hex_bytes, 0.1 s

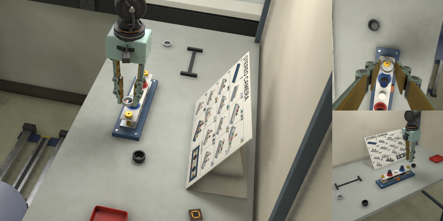R -57 889 1042, 0 100 -2, -98 1 19, 39. Base. Camera 1851, 5 67 74, 100 -8 0

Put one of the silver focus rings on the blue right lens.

7347F6824800800800D5F800800800
